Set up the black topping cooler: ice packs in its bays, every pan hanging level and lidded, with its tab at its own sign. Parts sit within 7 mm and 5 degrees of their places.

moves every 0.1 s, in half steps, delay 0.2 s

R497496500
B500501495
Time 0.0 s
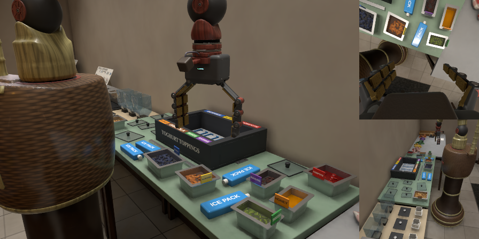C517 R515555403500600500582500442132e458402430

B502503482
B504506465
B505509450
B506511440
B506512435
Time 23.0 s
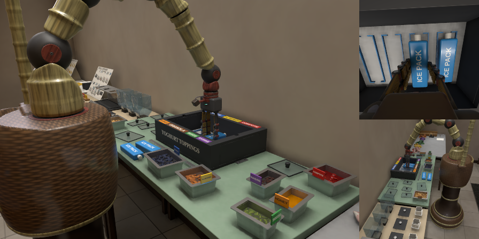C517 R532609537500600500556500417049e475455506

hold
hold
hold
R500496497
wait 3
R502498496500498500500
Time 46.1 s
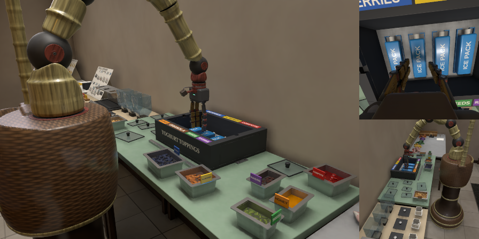C517 R519598552500600502549501413055e466448513

R448458439505570503500
R445480436505576503500
R443494433504578502500
R444496435506578500500
R443498433506576500500
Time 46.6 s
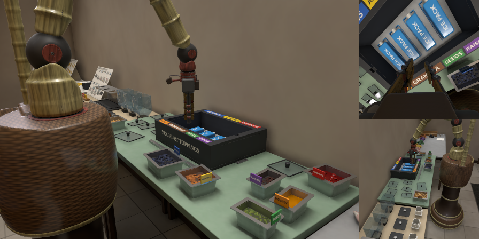C517 R507586537501600506489506401033e455432501

R444498435504574499500
R451498442502566499500
R460500453502556499500
R470508465502542499500
R479520476502530499500
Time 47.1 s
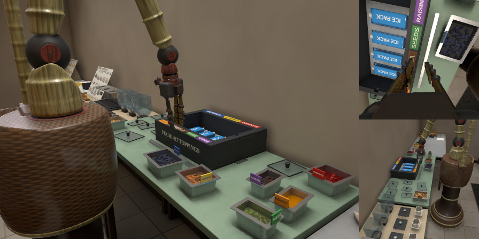C517 R492586520508599508430511430033e446425492

R490542485500516500500
R495562491500506500500
R497564497
R499552498
R497534497
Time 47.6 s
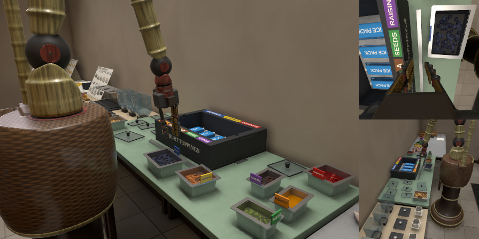C517 R489595516510599507417512445033e449429493

R497518497
R499506498
hold
hold
hold
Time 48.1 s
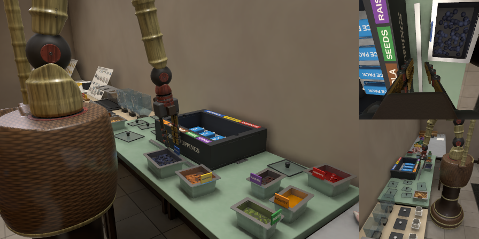C517 R488605516510599507418512445033e454436496

R498510501
R500526506
R500538503
R500542500
R497536497
R497526497500500500500
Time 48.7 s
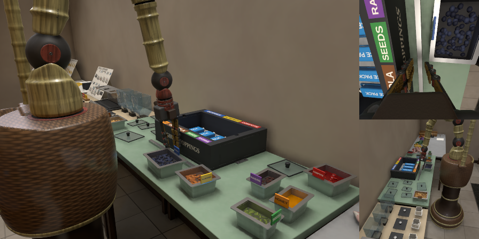C517 R489609517510599507418512445033e456441498

R499512498
R499502498
hold
hold
R499498498500500500467
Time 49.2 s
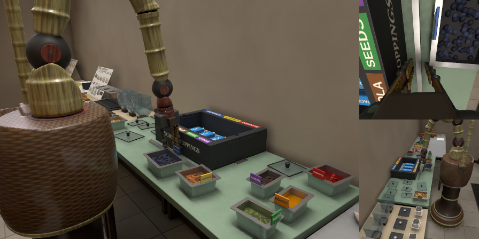C517 R489617517510599507418512445033e458447499

hold
hold
hold
hold
R499496496
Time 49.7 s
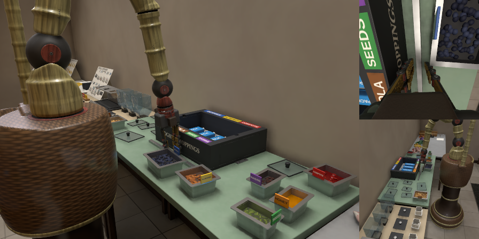C517 R489617517510599507418512445031e458447499

hold
hold
hold
hold
hold
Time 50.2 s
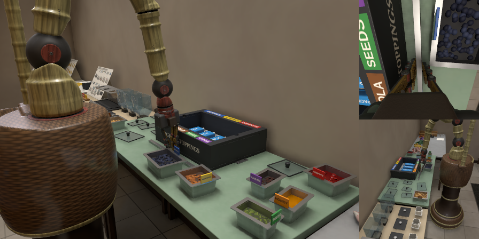C517 R489617517510599506418512445017e458447499

hold
R499484498
R499470498
R499446498
R497424497
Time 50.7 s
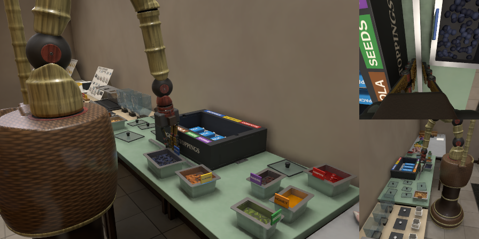C517 R489616517510599506418512445017e458446499

R500408497
R504406499
R515414505
R533426517
R556450531
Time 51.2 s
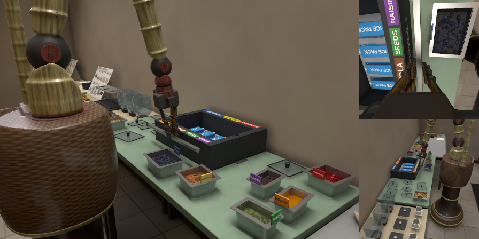C517 R489594518510599507418512445017e451429495

R576472543
R590488552
R594494554
R591494554
R585492551
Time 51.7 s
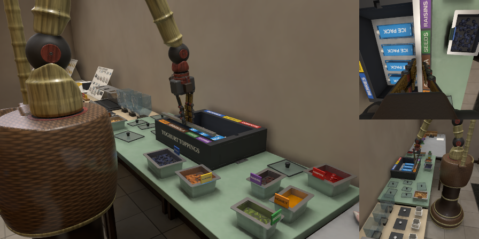C517 R508585529509599506417511445017e452426496

R573494543
R560496533
R538504520
R520512512
R507516505
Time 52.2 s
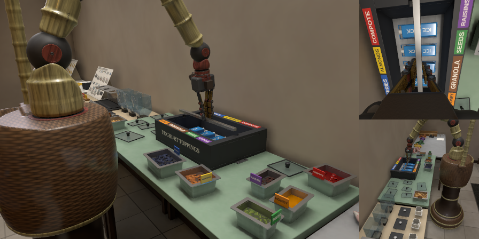C517 R528585541509599506417511445017e463435502

R503510500
R497504497
R497500497
hold
hold
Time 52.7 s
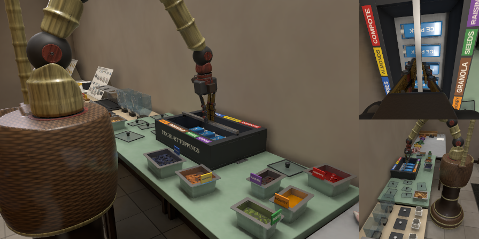C517 R530589542510599507418512445017e466438504

R498498501
R498504504
R498512501
R499516498
R499514498502500499500
R499510498
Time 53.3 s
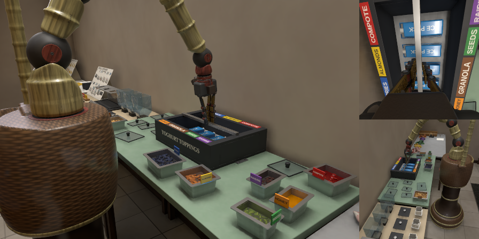C517 R530591543510599506418512445017e467439505

R499504498
hold
hold
R499496498
hold
hold
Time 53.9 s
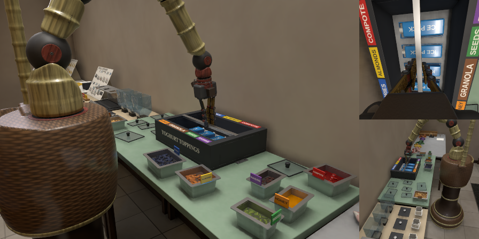C517 R530594543510599507418512445016e468441505

hold
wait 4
R499496498500500500516
hold
hold
hold
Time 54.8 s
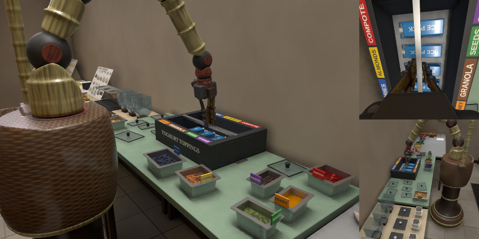C517 R530594543510599507418512445016e468441505

hold
hold
R497496497
R497488497
R500482497
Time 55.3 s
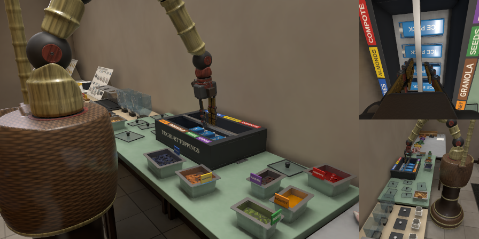C517 R530593543510599507418512445033e467441505

R500476497
R497476497
R499482498
hold
hold
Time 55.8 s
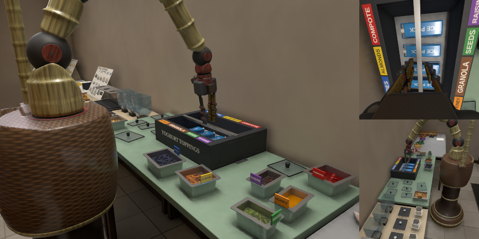C517 R530589543510599507418512445033e466438504

hold
R497490484500494500489
R494482466501488502500
R492482438500476503500
R490486411498466501500
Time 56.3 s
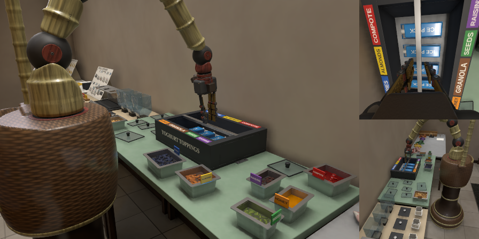C517 R530588541510599507419512442033e465438503

R489494391497458503500
R486496383497454503500
R485498378496452501500
R487498380496452501500
R484498380494452502500
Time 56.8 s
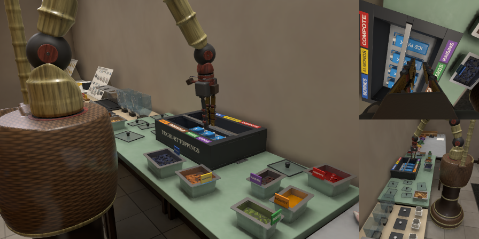C517 R527586518506599508441510420022e465432490

R484498380494452502500
R484498380493452501500
R485498381493452501500
R485498381493452501500
R484498380494452500500
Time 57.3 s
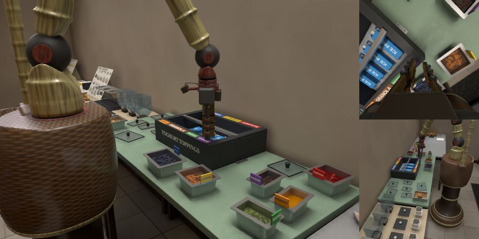C517 R524586485501600507482507402022e464430473

R484498380493452498500
R486498383493452498500
R487502395493456498500
R488510413494464500500
R492526438494474500500
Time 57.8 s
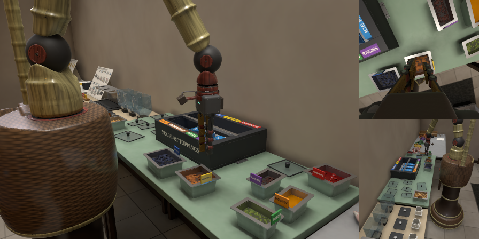C517 R520587450500600503530503405022e463429457

R495540460494484500500
R494536481497492500500
R499520496
R498506501
hold
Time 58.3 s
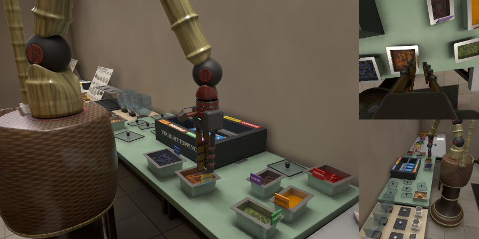C517 R518594438500600501546501411022e467434449

R497496500
hold
hold
hold
R497498503
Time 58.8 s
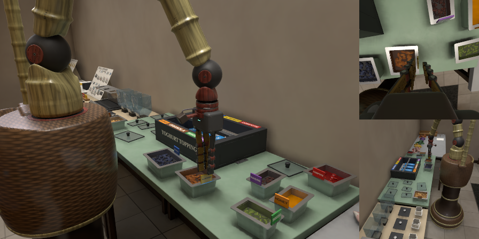C517 R519595438500600501546500411022e467435449

hold
hold
hold
R495506504
R494516505498500501500
R495524504
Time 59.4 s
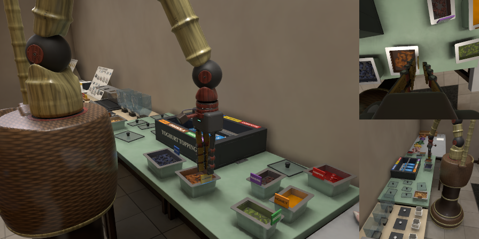C517 R518596438500600500546500411022e468435449

R497528503
R497524500
R497516500
R497506500
hold
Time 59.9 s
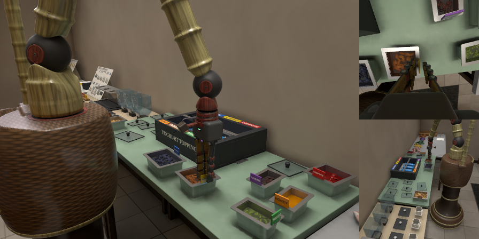C517 R518603439499600500546500411022e472440449

hold
R498496501499500498478
hold
hold
hold
hold
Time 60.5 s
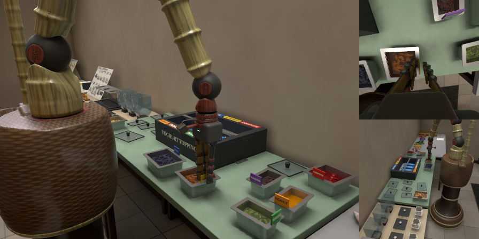C517 R518604439500600499546500411022e472441449

hold
hold
hold
R497498500
hold
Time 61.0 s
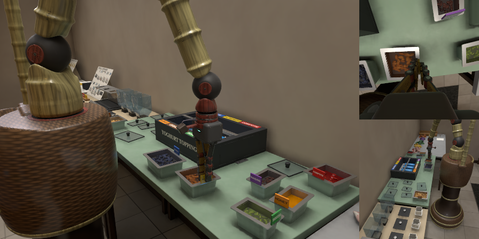C517 R518604439500600499546500411004e472441449

hold
hold
R497486500
R497472503500498500500
R502446514500494500500
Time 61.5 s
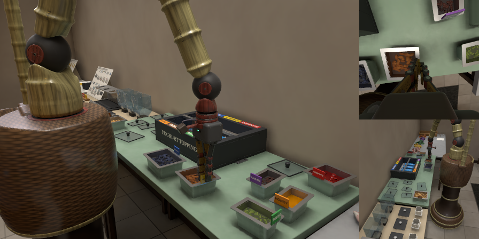C517 R518604439500600499546499411003e472441449

R505424530501488502500
R514410554503480500500
R520406575503470500500
R526410591501464502500
R529418602501460502500
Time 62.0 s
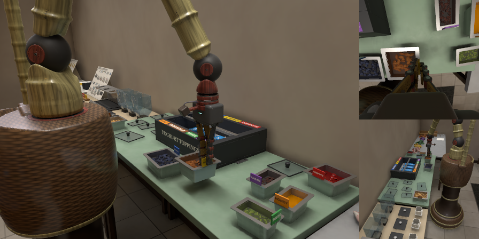C517 R520589445500600499554500416003e465431454

R532438605503458500500
R530458603503458500500
R529478604503458500500
R530490606503458500500
R527496606503458500500
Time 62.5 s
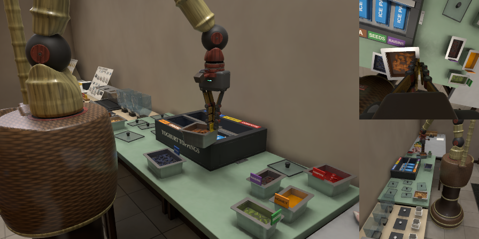C517 R528571471500600499581500441003e459423468

R527496606503458500500
R529494604503458500500
R529494604503458500500
R529496604503458500500
R529496604501458502500
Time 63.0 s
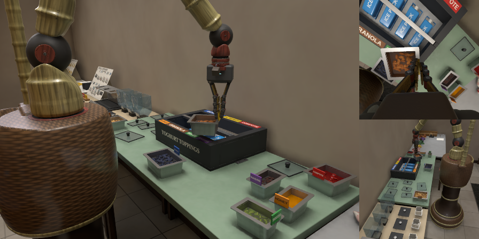C517 R536571499499600499597501476003e464428481

R529496604500458500500
R529496604502458499500
R527494603503458500500
R528494600503458500500
R528496597502460499500
